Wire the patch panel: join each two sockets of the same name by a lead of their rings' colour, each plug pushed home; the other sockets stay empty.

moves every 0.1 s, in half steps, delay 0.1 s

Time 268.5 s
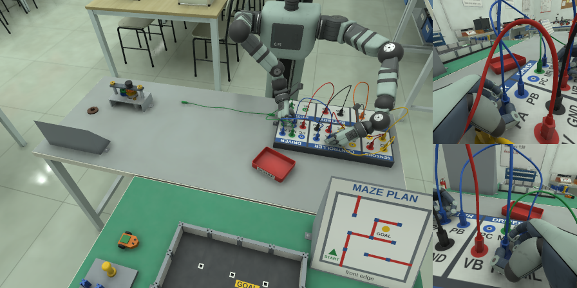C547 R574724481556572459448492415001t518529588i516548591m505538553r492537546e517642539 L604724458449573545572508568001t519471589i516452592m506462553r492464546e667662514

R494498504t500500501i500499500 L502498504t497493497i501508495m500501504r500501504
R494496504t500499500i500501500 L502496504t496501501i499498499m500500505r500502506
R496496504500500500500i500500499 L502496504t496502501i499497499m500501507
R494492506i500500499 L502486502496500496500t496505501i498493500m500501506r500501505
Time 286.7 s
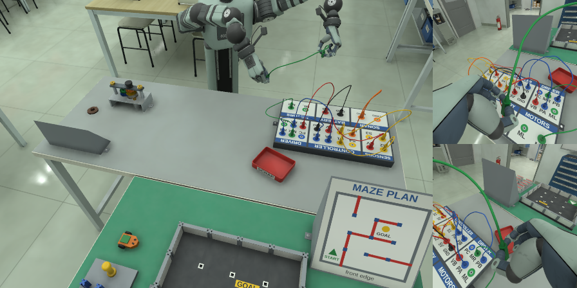C547 R542659479562577515500519402003t515528590i515548591m506538552r492537546e477630557 L600660515444578472436481575002t515472590i515452591m506462552r492464547e616627615

R595508530497506482500 L463508466490496508500
R581538525497504480500 L469540473488496508500
R555570518497504480500 L477568483486494509500
R526592511497504480500t500508496 L486588491484494509500i502508495
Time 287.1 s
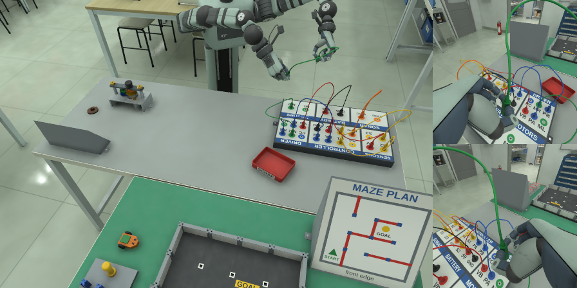C547 R562664484572569511499517401003t515528590i515548591m506538552r492537546e483633558 L593664508441572464435483574002t515472590i515452591m506462552r492464547e616629612

R510600508497504480500t500507497i501494497e446566454 L490600496484494511500t500494498i502507496
R502604504497504480500 L494606500484494511500e534574511
R498606504497504482500 L498608502484494511500e528576507
R498606504493502484500 L498608502482496507500
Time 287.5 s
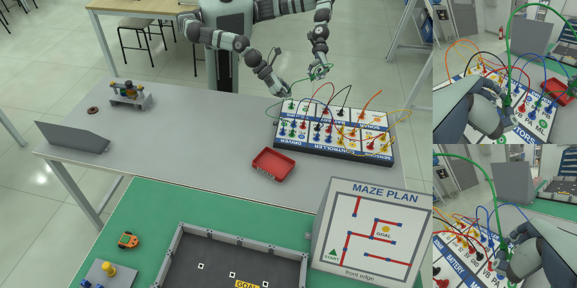C547 R565685484581559508498515401003t514528590i515548591m506538552r492537546e472645549 L592685507438563454433486573003t514473590i517453591m506462552r492464547e623642614

R498606504488502489500 L498606502480496503500
R498598502484502491500 L496598502480498497500
R498586502480502495500 L498586502482498489500t501492497
R498566502480500497500 L498566500483498487500t501493497
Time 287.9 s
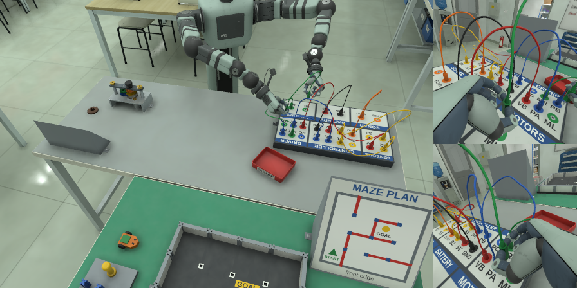C547 R565706484585553501497506400003t514528590i515548591m506538552r492537546e467660546 L592707506438556445431496572003t514473590i517453591m506462552r492464547e627655615

R498546504482500499500 L496544500488500489500
R496526502488500500500 L498524502492500492500
L496508502
L496500502498500500500
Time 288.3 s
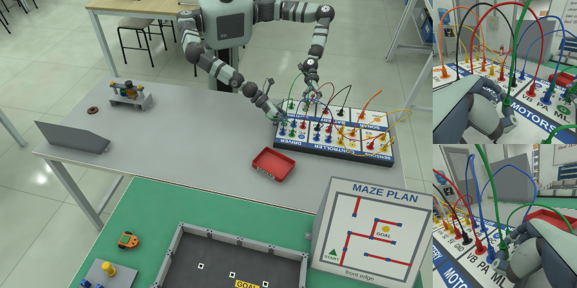C547 R565715484585553495498495400003t514528590i515548591m506538552r492537546e468667546 L592716506443556440431506572003t514473590i517453591m506462552r492464547e626662613

hold
hold
R498498502
hold
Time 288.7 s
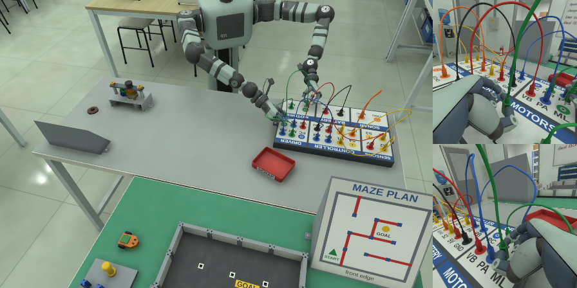C547 R565715484585553495498495400003t514528590i515548591m506538552r492537546e468667546 L592716506443556440431506572003t514473590i517453591m506462552r492464547e626662613

R498498500
hold
hold
R498498502
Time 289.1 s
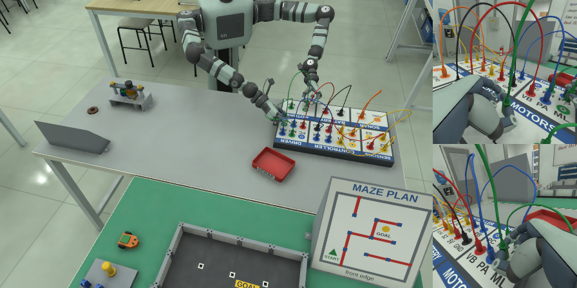C547 R566715484585553495498495400003t514528590i515548591m506538552r492537546e468667546 L592716506443556440431506572003t514473590i517453591m506462552r492464547e626662613

hold
Lt502493497
hold
hold
hold
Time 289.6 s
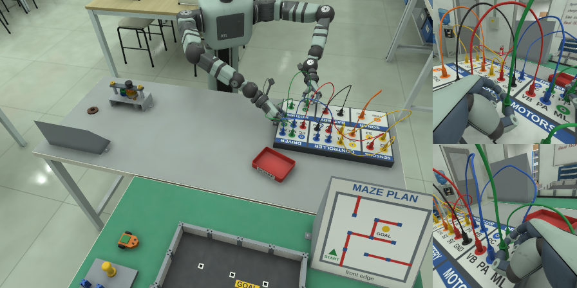C547 R566715484585553495498495400003t514528590i515548591m506538552r492537546e468667546 L592716506443556440431506572003t515473590i517453591m506462552r492464547e626662613

hold
hold
hold
hold
R498502502 L498502502508500502500
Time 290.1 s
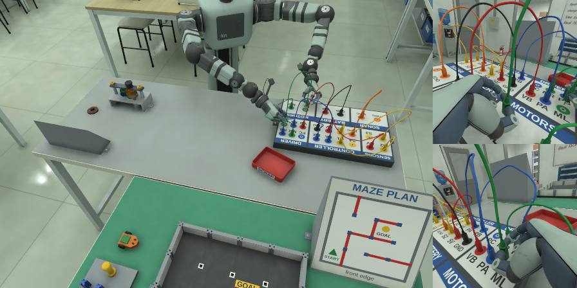C547 R566715484585553495498495400003t514528590i515548591m506538552r492537546e468667546 L592716506443556440431506572003t515473590i517453591m506462552r492464547e626662613

R496506500502500502500 L498506502516500503500
R496510500502500504500 L498508502520500503500
R496510500502500504500 L496508504518502503500
R496510502 L498508502512500502500
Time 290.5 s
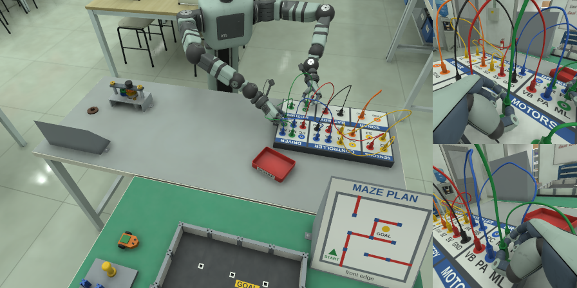C547 R565716484584554496498496400003t514528590i515548591m506538552r492537546e469668546 L592718507441560445431498572003t515473590i517453591m506462552r492464547e626660612

R496508502 L498508502
R498508502 L498510502
R498510502 L498510502
R498512502 L498510502
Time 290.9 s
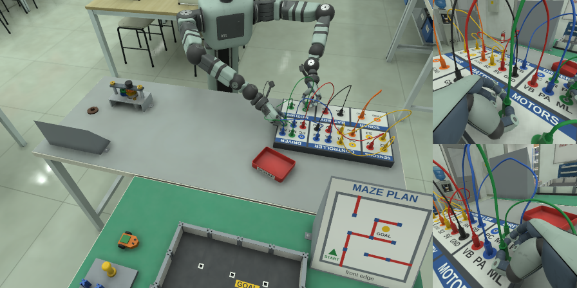C547 R565719484584555496498497400002t514528590i515548591m506538552r492537546e469669546 L592720507441562449431494572003t515473590i517453591m506462552r492464547e625659611

R496514502 L496512502
R496512502t501508496i502492495 L496510502t502491496i500508495
Rt501510495i502490494 Lt502489495i500510494
Rt501512494i502489493 Lt502487494i501511493
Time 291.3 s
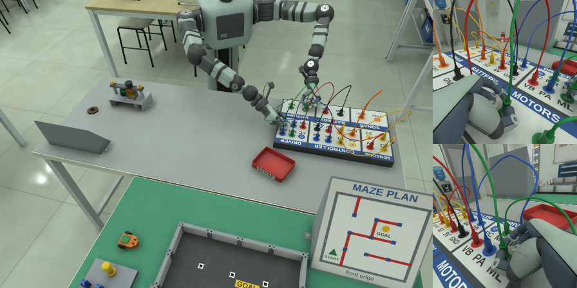C547 R565720484584555496498497400002t515528590i516548591m506538552r492537546e470670546 L592721507441562448431494572003t516473590i517452591m506462552r492464547e625660610

Rt500513494i502488493 L498506502t502486493i501513492
Rt500515492i502486491 Lt501485492i500514490
Rt501515492 L496506504502502500500i503515490
hold
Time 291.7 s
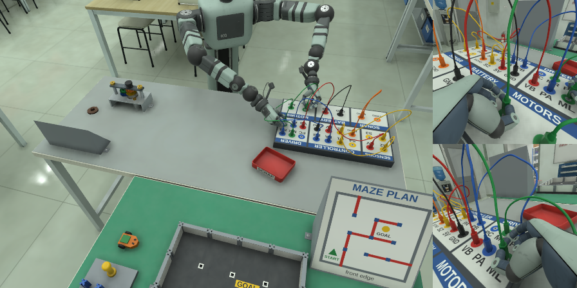C547 R565721484584555496498497400002t515529589i516548591m506538552r492537546e470670546 L592721506441562448431495572002t517471589i516452591m506462552r492464547e625660610

hold
hold
hold
hold
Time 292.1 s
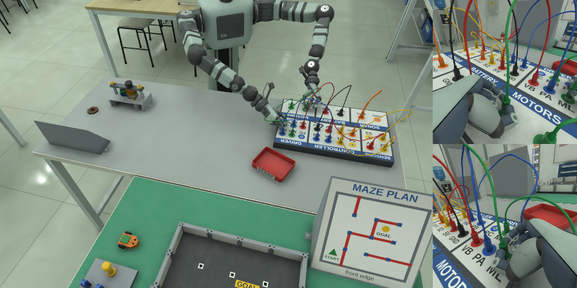C547 R565721484584555496498497400002t516529589i517548591m506538552r492537546e470670546 L592721506441562449431495572002t516471589i515452591m506462552r492464547e625660610

R496506504490500510500 L492510508492500492500
R494508506485502521500 L492516510485500483500
R496510506489502528500 L494520512493500482500
R496512504495502532500 L496516508505500486500e498508492
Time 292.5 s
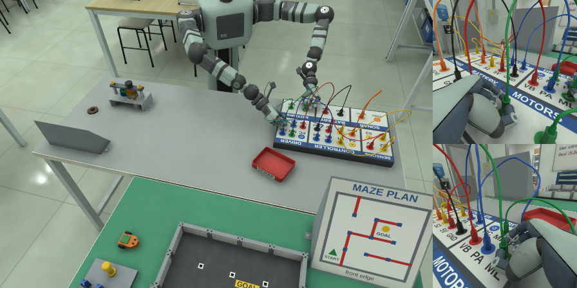C547 R565721484577564491498490401002t516529589i517548591m506538552r492537546e472667547 L592722507446563444431506572001t517471589i515452591m506462552r492464547e625662610

R494516502499504534500e536488511 L494518506513500487500e493500486
R494520502501504530500 L496518506515498487500
R492526502500502512500 L496520506517498483500t499487494i504516489
R492528502502498494500 L496520506519500483500
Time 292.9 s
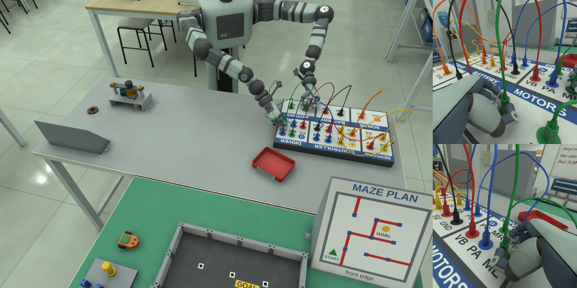C547 R565722484565576490497489401001t518529589i517548591m506538552r492537546e477665548 L592723507452571448431506572001t519470588i515451592m506462552r492464547e624661609

R492530502502498492500 L496524506510500494500
R492528502 L498528508498500506500
Rt497514493i502485490 L500530510
Rt498514493 L498528506t498487493
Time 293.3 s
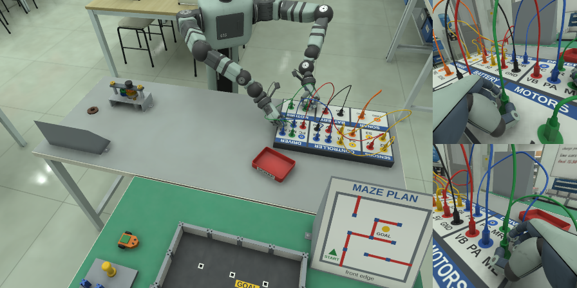C547 R565724484569572489497488401001t519530588i517548591m506538552r492537546e476667548 L592725507454572449431507572001t519470589i515451592m506462552r492464547e623660607

L498526508504502500500
hold
hold
hold
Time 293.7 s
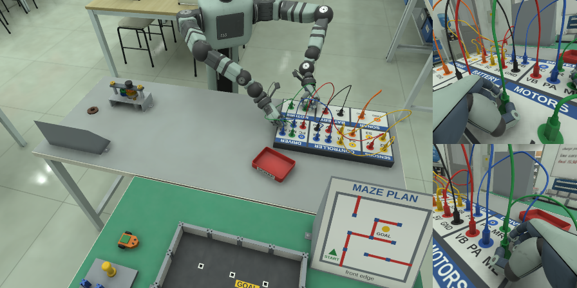C547 R565724484569572490498488401001t519530588i516549591m506538552r492537546e476667548 L592725507453572448431507572001t520470588i515451591m506462552r492464547e623661607

hold
hold
R492512502t498511495i502488493 L498512508t498490496i503513493
R492500502t499504499i500496498 L498500508t499497499i501505498
R492498502t500499500i500499500 L498498508t500501500i500500499
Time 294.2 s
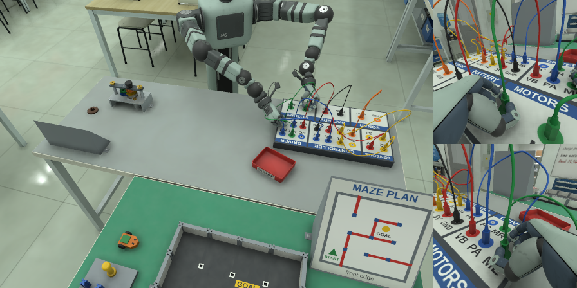C547 R565724484568572490498488401001t519530588i516549591m506538552r492537546e476666548 L592725507453572449431506572001t520470588i515451592m506462552r492464547e623660607

R492496502 Lt500500499i500501500
R492486502500502506500i501500500 L500494508i500501500
R492472502501502514500t500500499i500500499 L504484512t500501500i500501500
R486454505499502524500t500498500i500502499 L511470520t500503501i500499499
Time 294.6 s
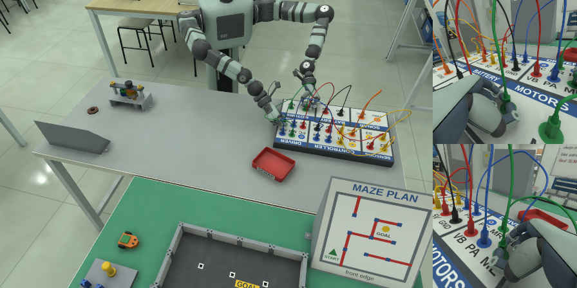C547 R563721484564576490498489401004t519527589i516550592m506538552r492537546e476663548 L593724508453573450431505572003t520471588i515449593m506462552r492464547e624659609

R480440505499504532500t499494500i499508499m500499502r500499502 L515456525t499507501i499494498m500500502r500501501
R476432503500504538500t497493501i499508500m500499505r500499504 L519450529t497508502i499492499m500501505r500501504
R476428503502502538500t497496501m500498506r500499504 L517448531502502498500t496505501i499494500r500502505
R470418507501500530500t497498502m500499506r500499504 L507448534508508492500t496503501m500500505r500502505
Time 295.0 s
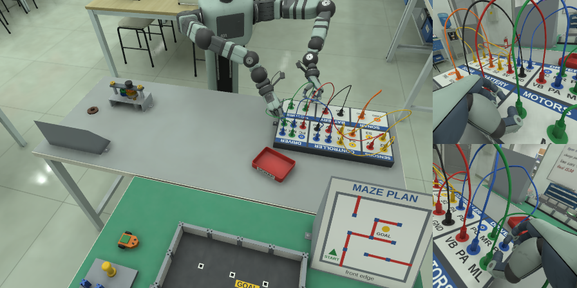C547 R559708484543590489498489401013t516521589i515557591m506537557r492536550e483650551 L597714514453573451432505573013t517478590i514442591m506463556r492466550e627655617

R461412516503496522500m500500505r500499504 L497448534513512487500m500500505r500501505
R435428529503494516500r500499504 L490446538515514483500
R412452542503494514500t499500500r500499503e420448491 L488446543517516481500t499500500m500501503
R400470548502494512500 L486446543517518479500t499500500
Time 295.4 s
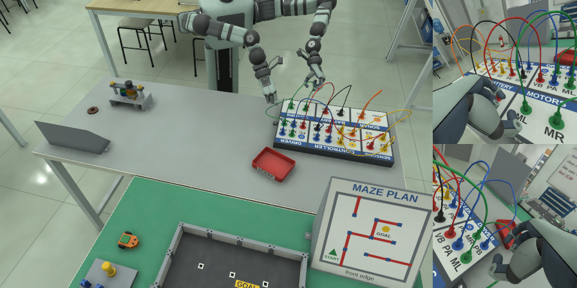C547 R547694490531595492503491400014t515521591i515558591m506537562r492534554e473636552 L596704522458583463440505580014t515479590i514442591m506463561r492467555e628648623

R400478548502494512500 L488448541517516479500
R400480548502494512500r500500501 L488450539515516481500
R400480548504494512500 L490452538515516481500
R400482550504492512500m500500501 L488454543513516479500e492474504
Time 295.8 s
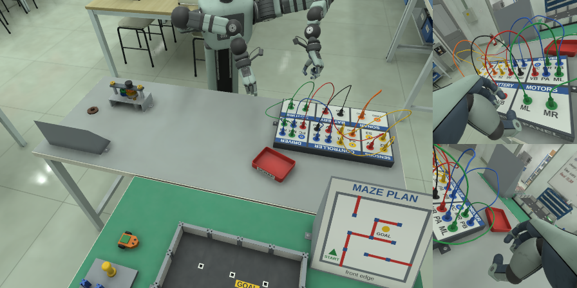C547 R526690500523597495508493401014t514521590i515558591m506537562r492534555e453628554 L594694531466591477450503587014t514479590i514442591m506464562r492467555e626641625

R398486550502492512500 L486460545513516479500
R398492548502494512500 L486476547511516480500
R398496548502494512500e413500522 L486490547511514482500
R400498548502494512500 L486498549509512484500
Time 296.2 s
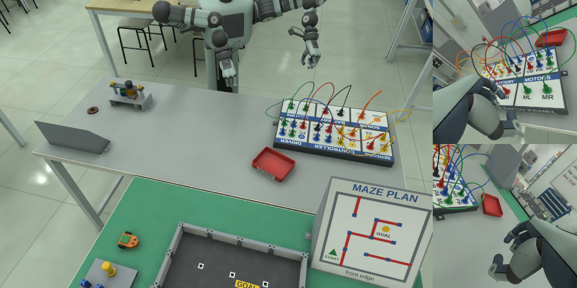C547 R507688510516599498513495401014t514521590i515558591m506537563r492534556e439625558 L593688539477596487459503591014t514479590i514442591m506464562r492467555e626638627

R400500548500494512500 L486500549509512484500
R398500550500494512500 L488500549509512482500
R398498550502492512500e416502553 L488498549507512482500
R398498548502492512500e421500563 L486498549507514484500
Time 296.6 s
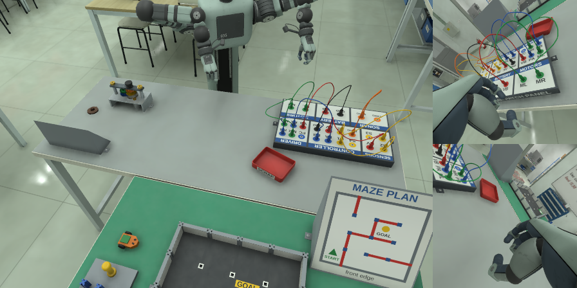C547 R486688520509600499518497402014t514521590i515558591m506537563r492534556e420626565 L591688549488599495468501595014t514479590i514442591m506464562r492467555e625635630

R402498548500494512500e425506563 L486500547507514484500
R420500541500496510500e438518551 L490500538505510486500e494482508
R441500528500496508500 L491498528504506490500e492482508
R469500515 L497500516504504494500e494488504
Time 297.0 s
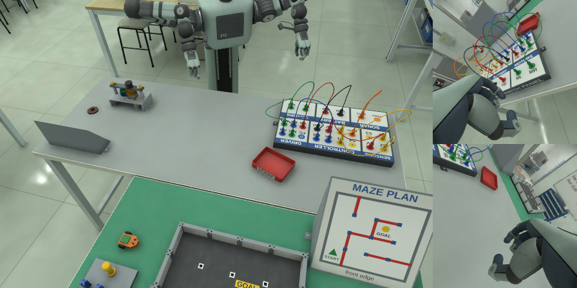C547 R467688530501600499523499403014t514521590i515558591m506537563r492534556e402630580 L588688559499600499476501597014t514479590i514442591m506464562r492467555e624632633

L500500506502502498500
hold
hold
hold
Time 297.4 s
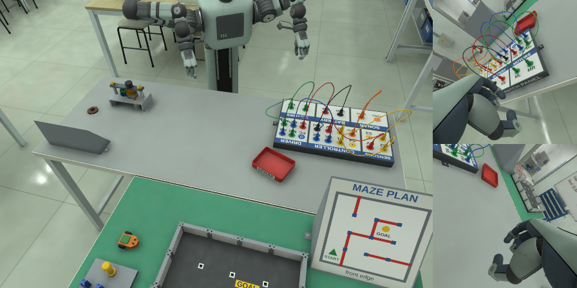C547 R466688531500600500523500403014t514521590i515558591m506537563r492534556e401630580 L589688559500600500477500597014t514479590i514442591m506464562r492467555e624631633

hold
hold
L498498504
hold
hold
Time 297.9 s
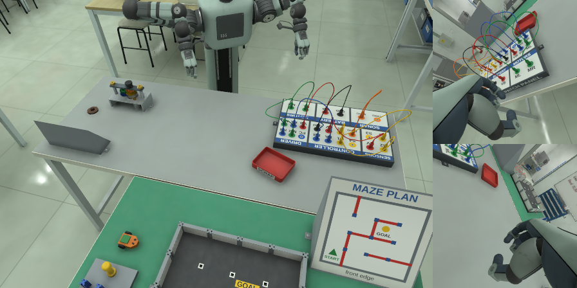C547 R466688531500600500523500403014t514521590i515558591m506537563r492534556e401630580 L589688559500600500477500597014t514479590i514442591m506464562r492467555e624631633

hold
hold
hold
hold
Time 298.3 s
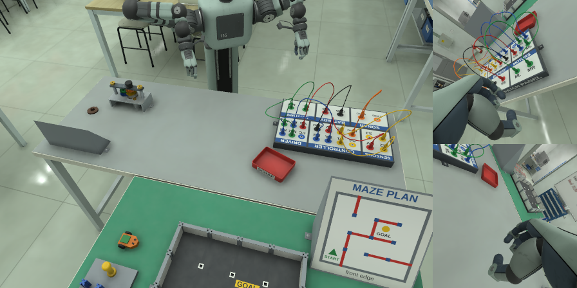C547 R466688531500600500523500403014t514521590i515558591m506537563r492534556e401630580 L588688560500600500477500597014t514479590i514442591m506464562r492467555e624631633

hold
hold
hold
hold
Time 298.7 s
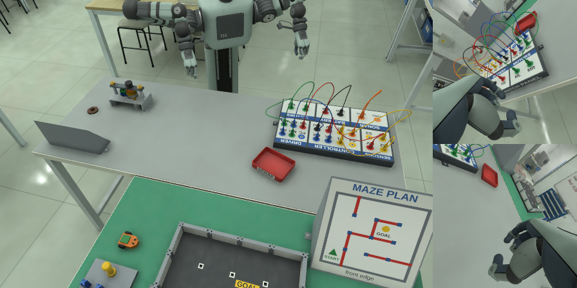C547 R466688531500600500523500403014t514521590i515558591m506537563r492534556e401630580 L588688560500600500477500597014t514479590i514442591m506464562r492467555e624631633

done
